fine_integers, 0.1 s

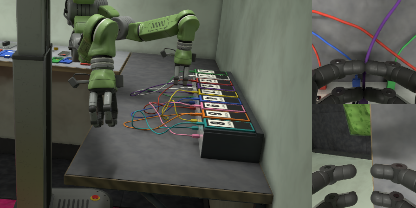R 161 -660 127, 7 -40 -91, 20 90 -38, 15, tips 18 -16 131, 18 15 130, -18 15 130, -18 -16 130. L 464 -93 89, -1 2 -100, 17 99 1, 0, tips 18 8 131, 18 -6 131, -18 -8 131, -18 8 131. Base. Camera 144 -1638 523, 14 94 -31, 99 -12 8
16124,-65954,12686,2751,29551,-6067,1478,1842,-1552,13079,1842,1526,13034,-1842,1530,13024,-1842,-1599,13026,46370,-9251,8947,-2687,-31160,-231,0,1806,777,13113,1842,-607,13113,-1842,-756,13105,-1842,771,13102,0,0,0

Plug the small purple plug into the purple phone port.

16134,-65976,12666,2750,29551,-6072,1475,1842,-1538,13075,1842,1517,13041,-1842,1520,13031,-1842,-1679,13041,46517,-9328,8923,-2686,-31160,-240,48,1810,364,12899,1842,66,12719,-1842,-154,12797,-1842,174,12795,-15,1,0
